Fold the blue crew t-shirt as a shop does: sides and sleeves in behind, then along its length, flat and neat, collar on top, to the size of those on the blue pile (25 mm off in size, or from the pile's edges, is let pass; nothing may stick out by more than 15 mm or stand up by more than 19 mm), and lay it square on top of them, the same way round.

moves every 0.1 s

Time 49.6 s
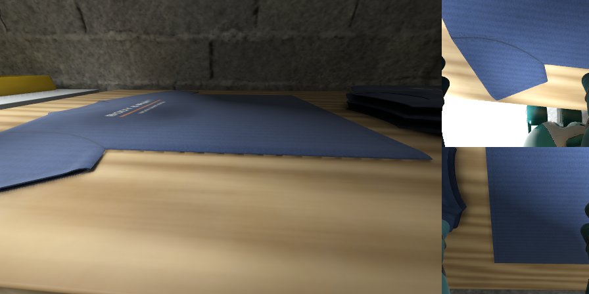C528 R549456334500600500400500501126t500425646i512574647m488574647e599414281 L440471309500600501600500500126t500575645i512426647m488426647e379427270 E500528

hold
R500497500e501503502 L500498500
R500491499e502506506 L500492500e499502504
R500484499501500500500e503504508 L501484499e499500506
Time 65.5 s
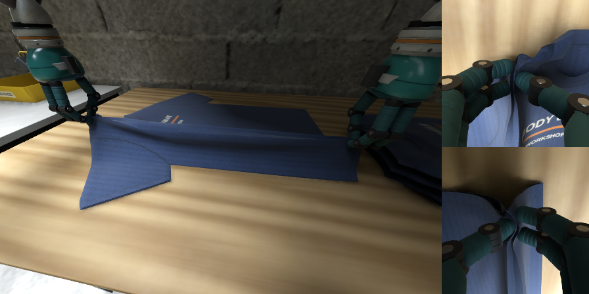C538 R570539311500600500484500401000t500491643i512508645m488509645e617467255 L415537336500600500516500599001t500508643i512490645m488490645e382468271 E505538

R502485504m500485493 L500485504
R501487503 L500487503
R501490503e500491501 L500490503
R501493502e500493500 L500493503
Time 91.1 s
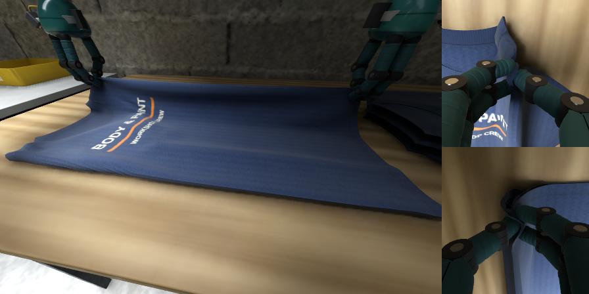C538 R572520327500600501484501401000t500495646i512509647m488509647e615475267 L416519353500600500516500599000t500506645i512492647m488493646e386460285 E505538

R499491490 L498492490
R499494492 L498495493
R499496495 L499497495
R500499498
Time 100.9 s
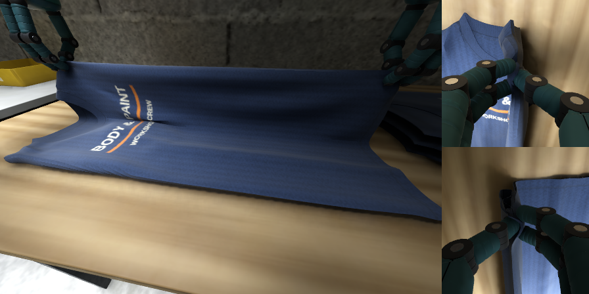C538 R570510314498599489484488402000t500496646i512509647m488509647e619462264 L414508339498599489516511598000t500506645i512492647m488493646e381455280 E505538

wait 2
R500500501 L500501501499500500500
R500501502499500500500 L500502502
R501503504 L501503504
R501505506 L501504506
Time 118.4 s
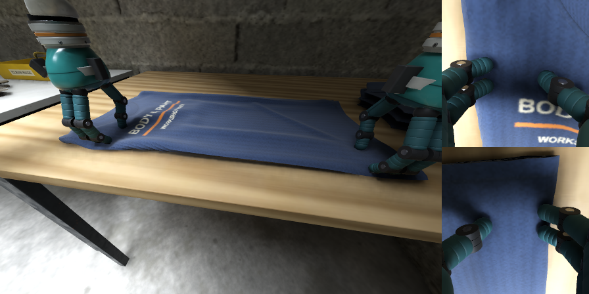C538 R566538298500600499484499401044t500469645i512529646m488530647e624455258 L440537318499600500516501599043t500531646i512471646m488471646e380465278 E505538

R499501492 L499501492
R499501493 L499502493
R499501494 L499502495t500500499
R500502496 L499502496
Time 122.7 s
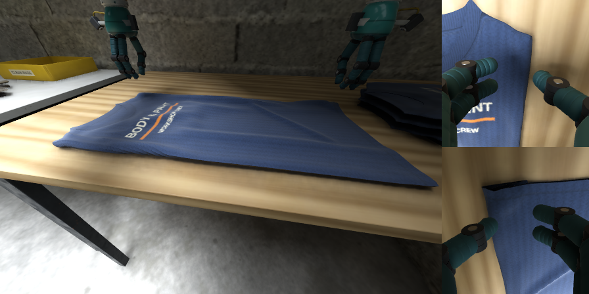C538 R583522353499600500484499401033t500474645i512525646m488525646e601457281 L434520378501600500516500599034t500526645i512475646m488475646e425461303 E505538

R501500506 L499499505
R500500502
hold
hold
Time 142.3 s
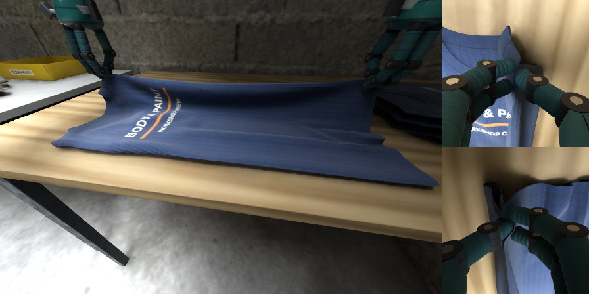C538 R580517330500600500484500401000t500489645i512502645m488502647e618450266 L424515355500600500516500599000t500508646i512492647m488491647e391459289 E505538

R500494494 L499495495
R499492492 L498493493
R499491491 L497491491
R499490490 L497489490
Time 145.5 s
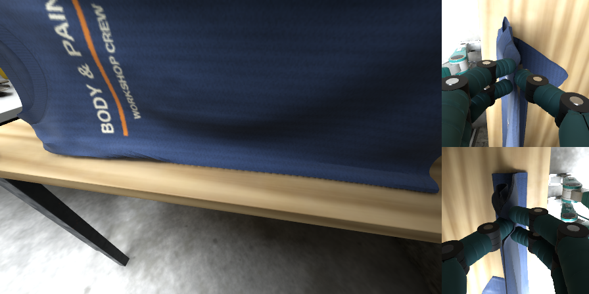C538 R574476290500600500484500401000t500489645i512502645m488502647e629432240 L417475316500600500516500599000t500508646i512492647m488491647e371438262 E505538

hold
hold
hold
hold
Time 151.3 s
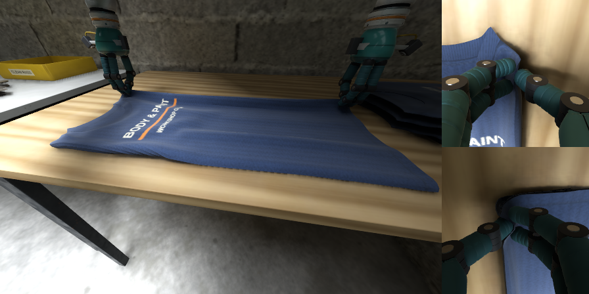C538 R583532344498600491484490402000t500489645i512502645m488502647e604460279 L426531370499600492516509598000t500507646i512492647m488491647e417467301 E505538

R501507506503500499500 L501506506502500500500
R501506505 L501505505
R501505504501500500500 L500505504502500500500
R500504504501500500500 L501504504
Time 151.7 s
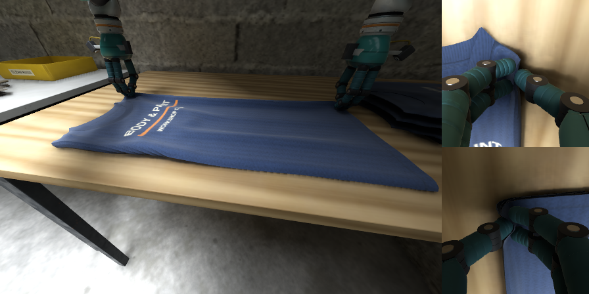C538 R584534346499600493484493402000t500489645i512502645m488502647e603462280 L426533372499600493516507598000t500507646i512492647m488491647e420468302 E505538

R500503503502500500500 L500503503501500500500
hold
R501501501 L500501501
L500501501
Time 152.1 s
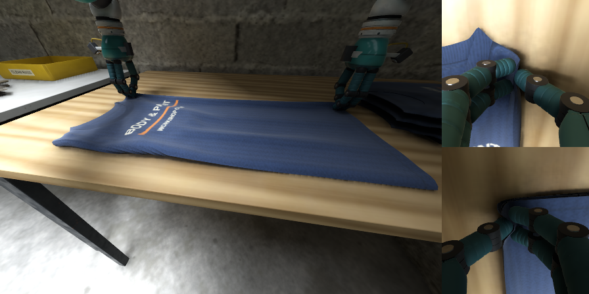C538 R584536347499600495484495401000t500489645i512502645m488502647e603462280 L426534373499600495516505599000t500507646i512492647m488491647e421468302 E505538

hold
hold
hold
R501500502t500520489i500488493m500485491 L500500502501500500500t500477486i500517491m500517492
R501500504501500500500t500507496i500502498m500500497 L500500504502500499500t500493494i500504496m500504496
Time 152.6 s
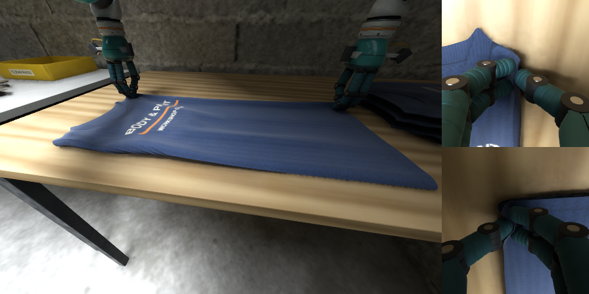C538 R584536348499600495484495401000t500489645i512502645m488502647e603462280 L426534374499600495516505599000t500507646i512492647m488491647e422468302 E505538

R500500504502500500500t500491500i500517501m500517500 L501500504t500512498i500489499m500490499
R500499503t500485501i500520501m500521500 L500500503501500500500t500518499i500484500m500485500
R501500503502500499500t500482502i500522502m500522501 L501500503502500500500t500520501i500482501m500483502
R500500504502500499500t500489501i500512501m500513500 L501500503502500500500t500512501i500489501m500490501
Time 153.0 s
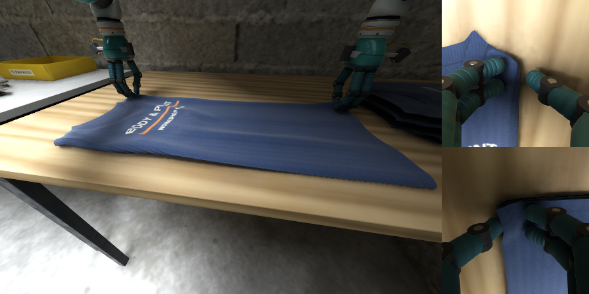C538 R584536349499600497484497401019t500480645i512517646m488517646e603462280 L427534375499600497516503599020t500519645i512482646m488481646e422468302 E505538

R500500504502500500500t500496500m500505500 L501500504502500500500t500504500i500496500
R500499505503500500500 L501499505503500499500
R501499505503500499500i500499500 L501499506503500499500t500499500
R500499505503500499500 L501500506503500500500
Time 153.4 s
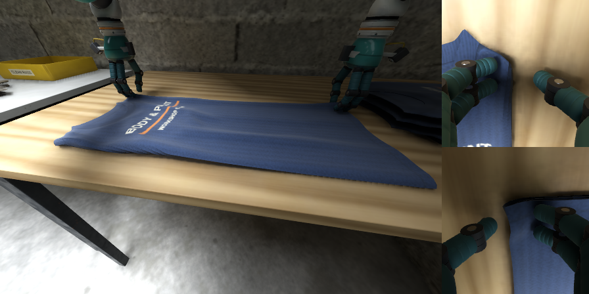C538 R584535351500600501484501401035t500474645i512525647m488525646e603462280 L427534377500600501516499599034t500526645i512475647m488475647e422468302 E505538

R500500506504500500500 L502500506504500500500
R501500506504500500500 L501500505504500499500
R501500505503500500500 L500499505503500499500
R500500505503500499500 L501499505503500499500m500501500
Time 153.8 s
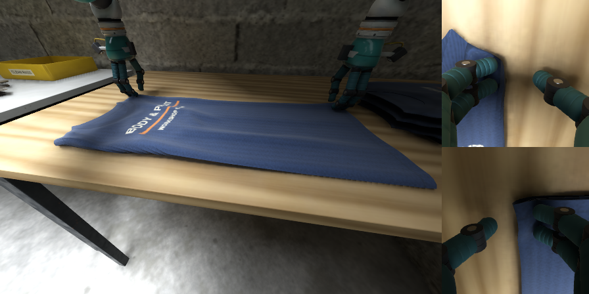C538 R585535354501600507484507402034t500474645i512525647m488525646e603462279 L428534380501600506516493598034t500526645i512475647m488475647e420468302 E505538

R501500505503500499500 L502500505503500500500
R500499504502500500500 L501500504502500500500
R500499503 L501500503
R500500502501500500500 L501500502501500500500
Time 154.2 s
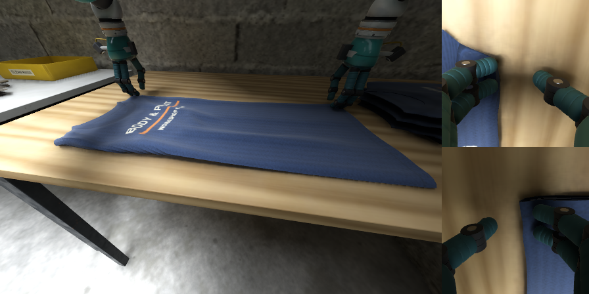C538 R585535356501600509484510402034t500474645i512525647m488525646e603462280 L428534381501600509516490598033t500526645i512475647m488475647e421468302 E505538

L501500501501500500500
hold
hold
hold
E493501
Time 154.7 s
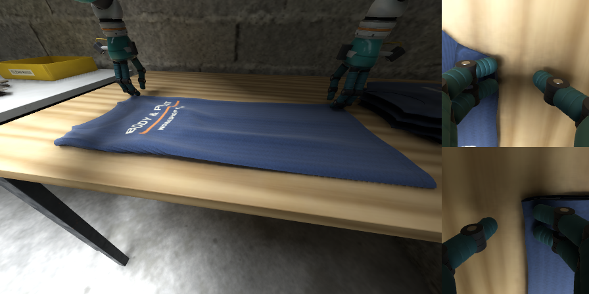C538 R585535356502599510484510402034t500474645i512525647m488525646e603462279 L428534382501599510516490598033t500526645i512475647m488475647e420468302 E505538

E470503
E437505
E404508
E380509
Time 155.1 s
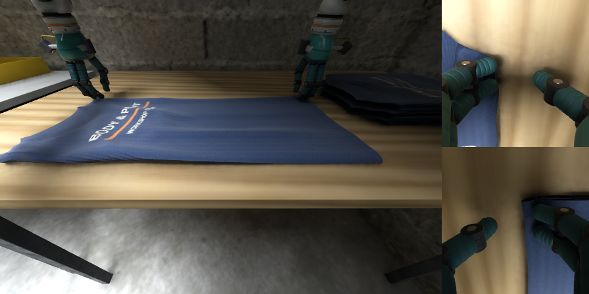C539 R555535371499599510505510401034t500474645i512525647m488525646e590462301 L397533363499599510495490599033t500526645i512475647m488475647e406468283 E493539

E369510
E374510
E395508
E429506
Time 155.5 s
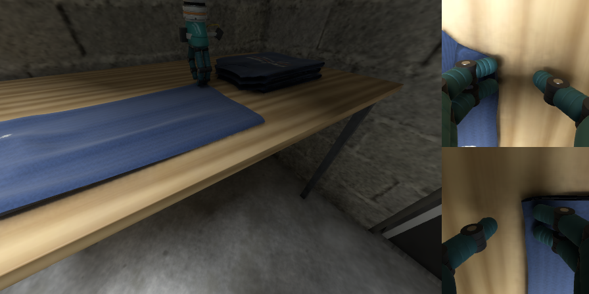C541 R474534381494599509556510418034t500474645i512525647m488525646e540461338 L342532292494599508444490583033t500526645i512475647m488475647e391467228 E462541

hold
hold
hold
hold
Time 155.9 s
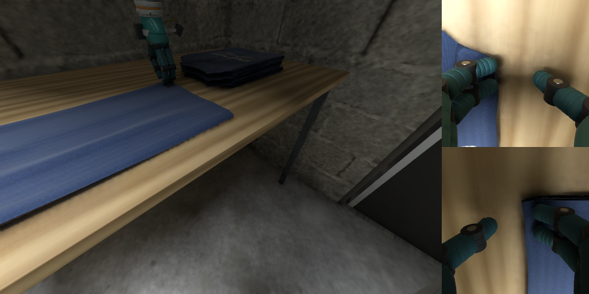C542 R454534376493599508566510426034t500474645i512525647m488525646e525461342 L335532271493599508434490575033t500526645i512475647m488475647e392467214 E454542

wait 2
Rt500499500i500502500m500501500 Lt500501500i500499500m500499500
R500498500t500493500i500508500m500507500 L500498500t500508500i500492500m500492500
R500496500 L500496500
R500492500499500499500t500494500 L500493500499500499500
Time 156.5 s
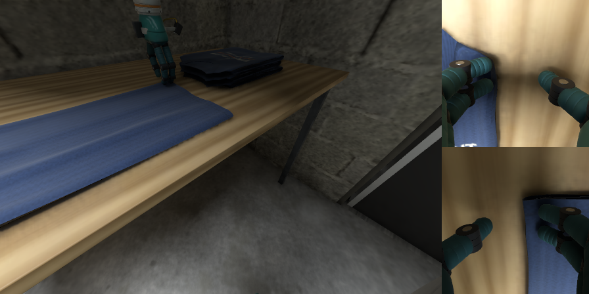C542 R454532376493599508566510426046t500468645i512531647m488531646e525460342 L335531271493599507434490575046t500532645i512469647m488469647e392466214 E454542

R500488499 L500490500
R499484499498500498500 L501486500498500498500
R500483498498501498500 L502484499
R500483496498502498500e497489499 L503483501498501499500
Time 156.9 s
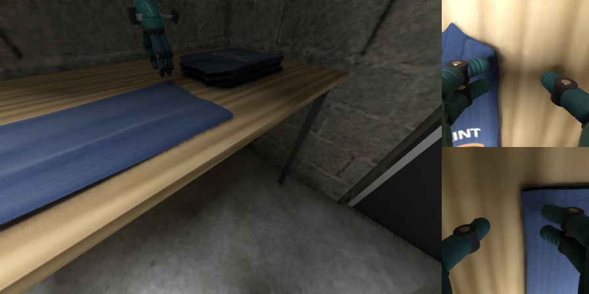C542 R454526375496600505565506425049t500466645i512532647m488532646e524458342 L336525271495600505434493575049t500534645i512467647m488467647e393463217 E454542

R501483495498504499500e499488500 L503484500498503499500
R501483491499506499500 L506484502498506499500
R503483487499508499500 L508484501499508499500
R504482483499509499500 L512482503499509499500
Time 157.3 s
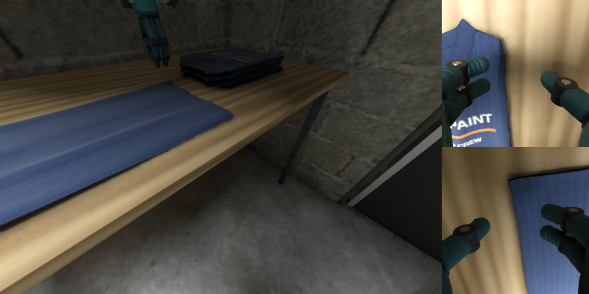C542 R455519371497600503559504419049t500466645i512532647m488532646e525453342 L338519271497600503440495580049t500534645i512467647m488467647e392460216 E454542

R506481479499510500500 L515481505499510499500
R507482473499510500500 L518481508499511499500
R509483469499511499500 L521482508499511499500
R509483466498511499500 L524483510499511499500
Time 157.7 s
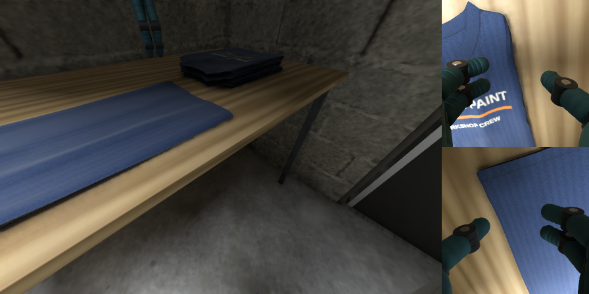C542 R458510358498600503544503410049t500466645i512532647m488532646e531448343 L347510275498600502456497590049t500534645i512467647m488467647e390456212 E454542

R509484463498511499500 L525484511499512499500
R508487462498512499500e508488500 L526486513499513499500
R506490462498513499500e505488499 L526489514499513499500
R504493464499513499500 L525493514499513499500
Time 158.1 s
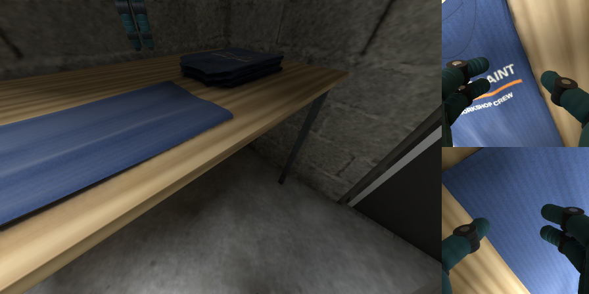C542 R461506344499600501529501404049t500466645i512532647m488532646e535443343 L357505279499600501471499596049t500534645i512467647m488467647e390453212 E454542

R501496466499513499500 L523495515499514499500
R498499467499515499500 L522499515499515499500
R497500468499516500500 L522500515500515499500
R496500468499516500500 L522501515500516499500
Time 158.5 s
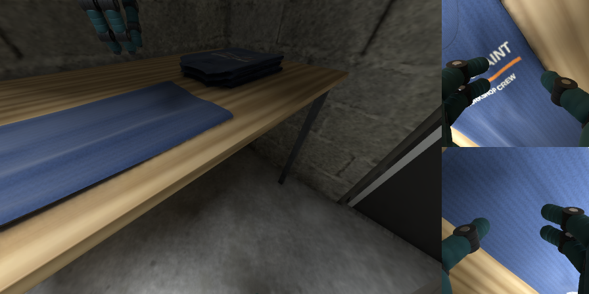C542 R460505328500600501504501400049t500466645i512532647m488532646e533442343 L368504286500600500496500600049t500534645i512467647m488467647e392453216 E454542

R494500468499516500500 L522500515500516500500
R493500468499516500500 L522500516500516500500
R493500468500516500500e483495495 L522501516500516500500
R492500468500516500500 L522501516500515500500
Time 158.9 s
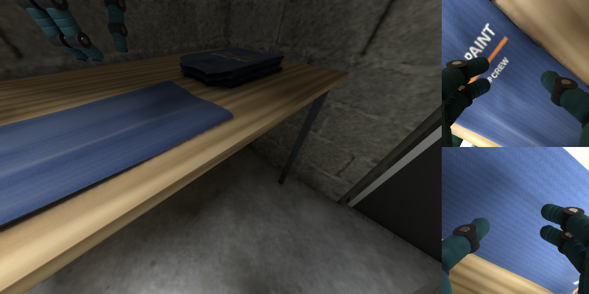C542 R457505313500600500480500402049t500466645i512532647m488532646e527441341 L378504293500600500520500598049t500534645i512467647m488467647e395453221 E454542

R491501468500515500500 L521501515500515500500
R490502469499515500500 L520501516500515500500
R490502470499515500500 L520502516500514500500
R489501471500514500500 L519502516500514500500
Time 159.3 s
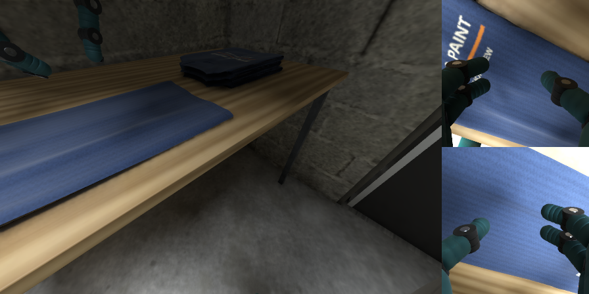C542 R452505300500600500459500409049t500466645i512532647m488532646e518440338 L387504300500600500541500591049t500534645i512467647m488467647e398453226 E454542

R489501472500513500500 L518502515500514500500
R489502474500513500500e479497489 L517501514500513500500
R488503475500512500500e479496488 L517502514500512500500
R487503476500511500500 L516502514500511500500
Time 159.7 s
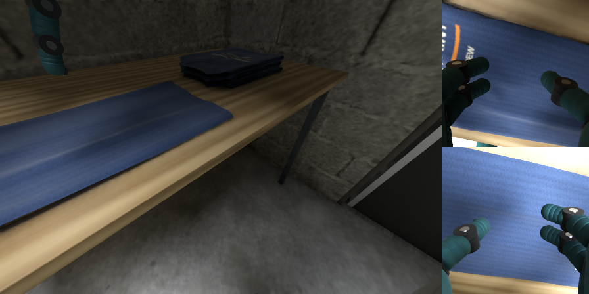C542 R447506289500600500443500418049t500466645i512532647m488532646e508439333 L394505306500600500558501581049t500534645i512467647m488467647e403453232 E454542

R488503478499511500500 L514503513500510500500
R489502481499510500500 L512502513501509500500
R490502483500509500500 L512502512501509500500
R490502484500508500500 L511502510500508500500
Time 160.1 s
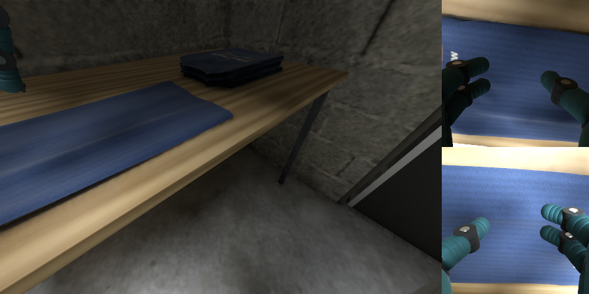C542 R442507280500600500431500428049t500466645i512532647m488532646e500440328 L400506312500600500569500572049t500534645i512467647m488467647e407454237 E454542

R491502486500507500500 L509502508500507500500
R493502489500505500500 L507502507500505500500
R494502492500504500500 L505501506500504500500
R496501495 L504501504500503500500
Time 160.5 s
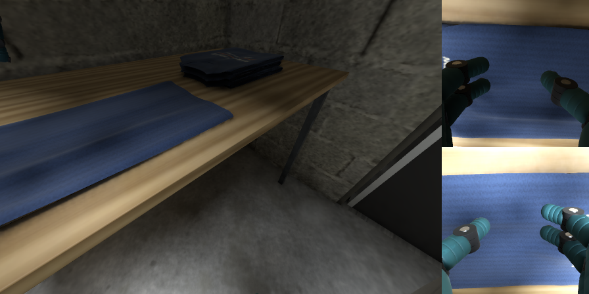C542 R439508276500600500426500433049t500466645i512532647m488532646e495441325 L403507314500600500574500568049t500534645i512467647m488467647e411454241 E454542

R497501496500502501500 L503501502
L501500501500501500500
R500500499500500500500
hold
hold
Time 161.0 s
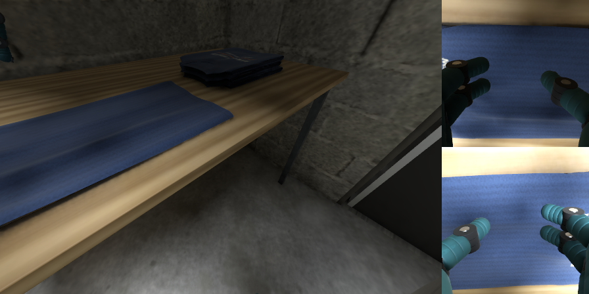C542 R438508275500600500425500434049t500466645i512532647m488532646e494441324 L403507315500600500575500566049t500534645i512467647m488467647e411454241 E454542

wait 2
R499500500 L499500499500499500500 B500500498
R498500499500499500500 L497500498 B499501496
R498500499 L496500497500499500500 B499501495
R498500498500499500500 L496500496500499500500 B499502494
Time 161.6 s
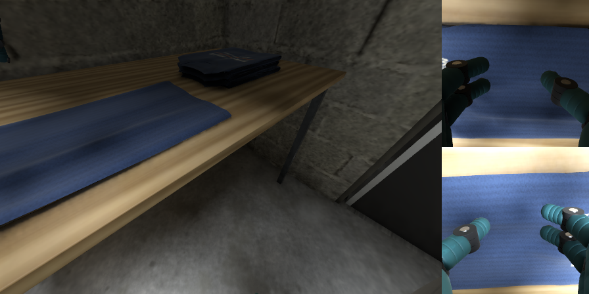C542 R438508275500600500426500433049t500466645i512532647m488532646e493441324 L402507314500600500574500567049t500534645i512467647m488467647e411454241 E454542

R497500498500498500500 L495500496500498500500 B499502493
R496500497500498500500 L494501496500498500500 B499502492
R496500497500498500500 L493500495500498500500 B499502490
R496500497500498500500 L493500494500498500500 B498503489
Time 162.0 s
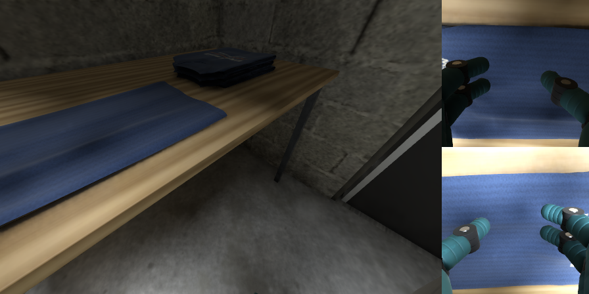C542 R436508274500600500428500431049t500466645i512532647m488532646e492441322 L400507312500600500572500569049t500534645i512467647m488467647e409454239 E454542

R496500496500498500500 L492500493500497500500 B498503488
R495500495500497500500 L491500491500497500500 B498503487
R494500496500497500500 L491500492500497500500 B498504485
R494500496500497500500 L490500491500497500500 B497504484
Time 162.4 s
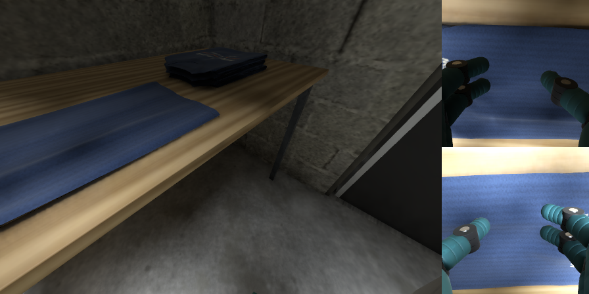C542 R434508272500600500431500428049t500466645i512532647m488532646e490442320 L395507309500600500569500573049t500534645i512467647m488467647e405454235 E454542

R494500495500496500500 L490500490500497500500 B497504483
R494500494500496500500 L489500489500497500500 B497504483
R493500494500497500500 L489500489500496499500 B497505482
R493500493500496500500 L488500488500496499500 B497505480
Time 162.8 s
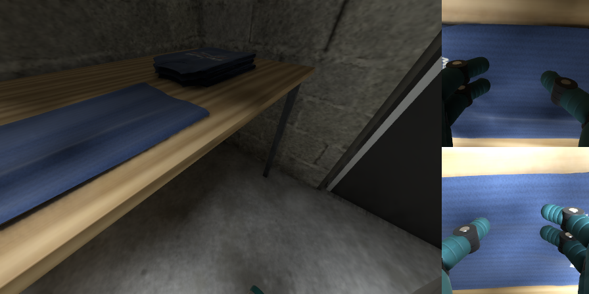C542 R431508269500600500435500424049t500466645i512532647m488532646e487442318 L391507304500600500565500576049t500534645i512467647m488467647e402454230 E454542

R493500492500496500500e494497492 L488500487500496500500 B497505479
R493500493500496501500 L488500487500496500500 B497505479
R493500493500495501500 L488500487500495500500 B497505479
R492501493500495500500 L488501486500495500500 B497506478
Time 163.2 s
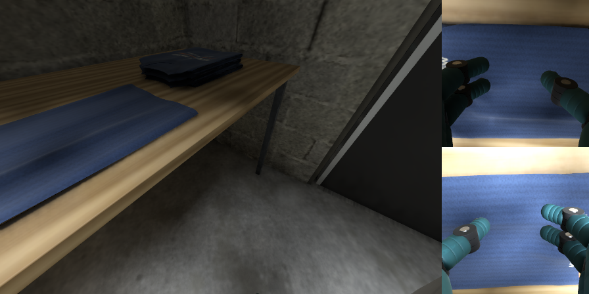C542 R428509266500600500440500420049t500466645i512532647m488532646e484442315 L385507298500600500560500580049t500534645i512467647m488467647e398454225 E454542

R492500492500496500500 L487500485500496500500 B497506477
R492500491500496500500 L487500484500496500500 B496506476
R493500491500495500500 L488500484500495500500 B496506476
R493500491500495500500 L488500483500495500500 B496506476
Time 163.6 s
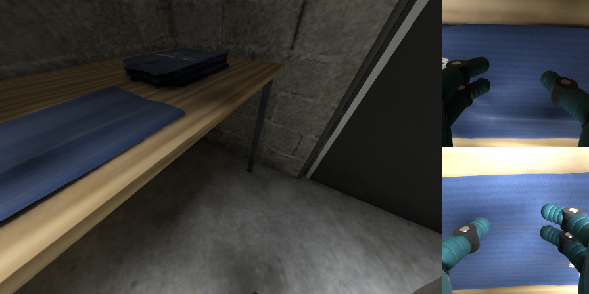C542 R425509262500600500446500416049t500466645i512532647m488532646e481443311 L380507291500600500554500584049t500534645i512467647m488467647e394455218 E454542

R493500491500495500500 L487500483500495500500 B496506476
R492500491500495500500 L488500483500495500500 B496506476
R493499490500495500500 L489500482499495500500 B497506475
R493500490500495500500 L489500482499495500500 B497506475
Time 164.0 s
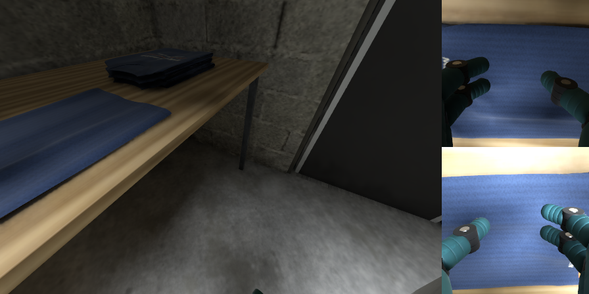C542 R421508258500600500452500412049t500466645i512532647m488532646e478444306 L375507283500600500547500588049t500534645i512467647m488467647e390454211 E454542

R493500490500495500500 L488500482500495500500 B496506475
R494500490500495500500 L489500482500495500500 B496506475
R494499490500495501500 L490500481500495500500 B496506476
R494500490500495501500 L490500482500495499500 B496506476
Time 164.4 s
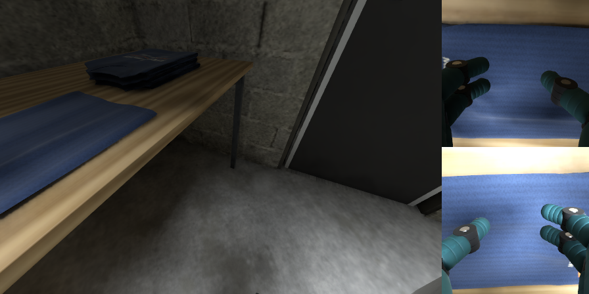C542 R419508255500600500458500409049t500466645i512532647m488532646e476444302 L371507276499600500541500591049t500534645i512467647m488467647e387454205 E454542

R494501490500495500500 L490500482500495499500 B496506476
R495501490500495500500 L492500482500495500500 B497506476
R495500490500495500500 L492501482500495500500 B497506477
R495500490500496500500 L492500483500496500500 B497506478
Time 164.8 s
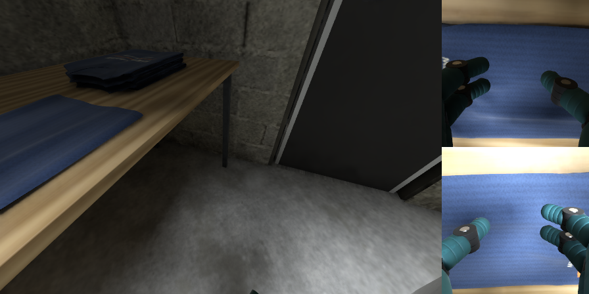C542 R416509250500600500466500406049t500466645i512532647m488532646e474445298 L367507269500600500534500594049t500534645i512467647m488467647e385454197 E454542

R495500491500496500500 L493500483500496500500 B496505478
R496500491500496500500 L493500483500496500500 B496505479
R497500491500496500500 L494500483500496500500 B497505479
R497500491500496500500e497497491 L494500484500496500500 B497505480
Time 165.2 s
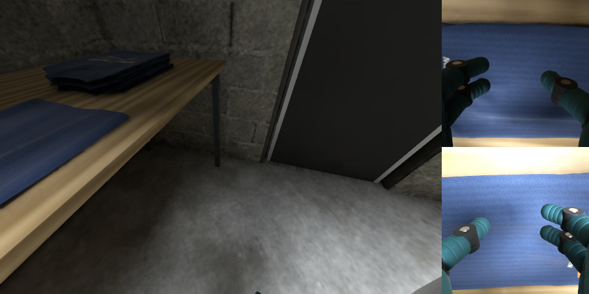C542 R414509246500600500472500404049t500466645i512532647m488532646e471446293 L363507260500600500528500596049t500534645i512467647m488467647e384454189 E454542

R496500492500496500500 L494500485500496500500 B497505481
R497500492500496500500 L495500486500496500500 B497504482
R497500492500497500500 L496500486500496500500 B498504483
R497500493500497500500 L496500487500497500500 B498504484
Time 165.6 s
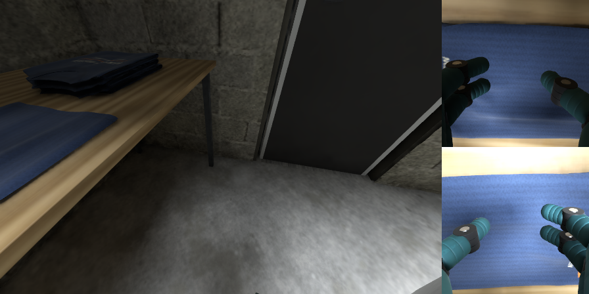C542 R413508242500600500477500403049t500466645i512532647m488532646e470445290 L361507254500600500522500598049t500534645i512467647m488467647e384453184 E454542

R497500493500497500500 L496500488500497500500 B498504485
R498500494500497500500 L497500489500497499500 B498503486
R499500495500497500500 L498500490500498499500 B498503487
R499500495 L498500491500498500500 B498503489
